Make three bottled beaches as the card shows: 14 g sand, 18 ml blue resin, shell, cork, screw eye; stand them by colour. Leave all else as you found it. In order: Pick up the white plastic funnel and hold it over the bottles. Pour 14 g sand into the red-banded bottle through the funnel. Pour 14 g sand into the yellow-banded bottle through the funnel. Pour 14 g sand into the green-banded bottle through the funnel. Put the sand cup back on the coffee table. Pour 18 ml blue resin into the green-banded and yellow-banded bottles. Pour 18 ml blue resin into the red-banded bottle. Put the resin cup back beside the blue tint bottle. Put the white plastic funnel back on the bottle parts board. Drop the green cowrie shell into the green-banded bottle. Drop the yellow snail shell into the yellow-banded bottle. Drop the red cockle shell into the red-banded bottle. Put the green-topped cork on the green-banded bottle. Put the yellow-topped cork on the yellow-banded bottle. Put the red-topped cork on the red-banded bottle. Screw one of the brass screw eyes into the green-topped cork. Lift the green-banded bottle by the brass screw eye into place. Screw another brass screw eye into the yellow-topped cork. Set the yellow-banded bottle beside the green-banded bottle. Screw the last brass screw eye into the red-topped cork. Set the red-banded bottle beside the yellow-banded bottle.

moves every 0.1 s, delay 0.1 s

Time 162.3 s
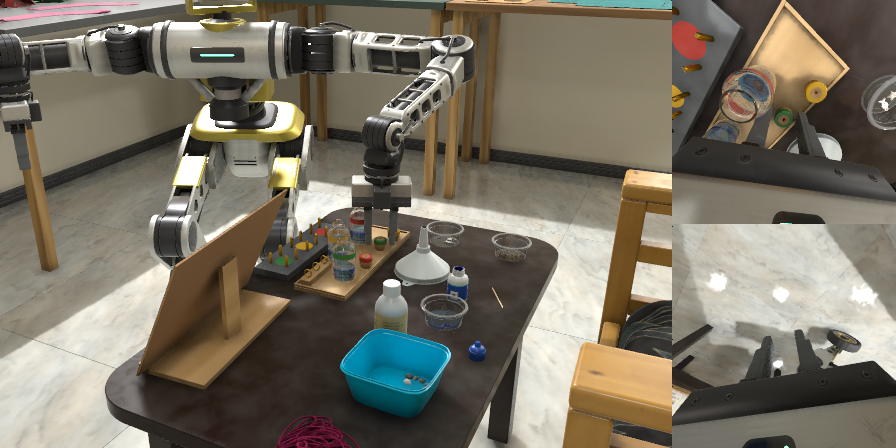C523 R344605575499600499456500590030e306565634 L518640557500600500600500495034e558562612

L500499500500500500466
hold
hold
hold
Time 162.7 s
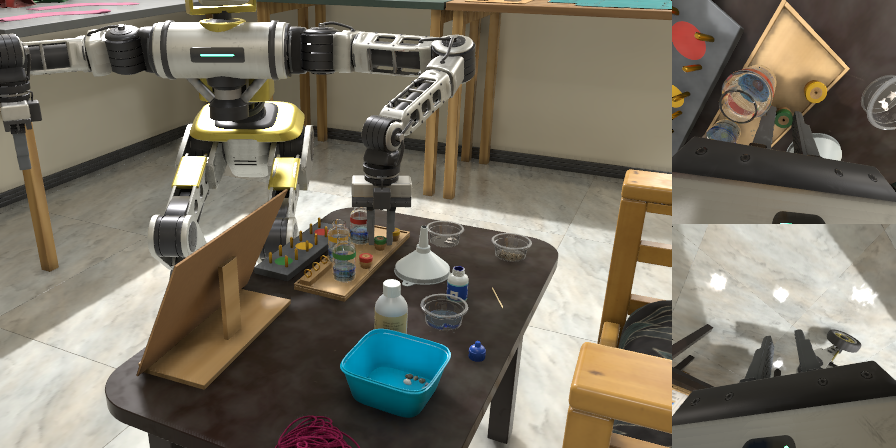C523 R344605575499600499456500590030e306565634 L518640557500600500600500495024e558562612

hold
hold
hold
hold
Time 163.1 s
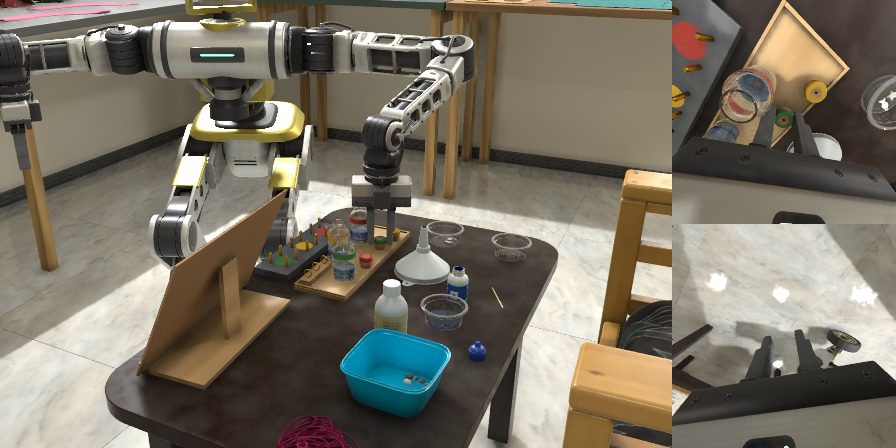C523 R344605575499600499456500590030e306565634 L518640557500600500600500495024e558562612

hold
L500492500
L500482499
L500468499
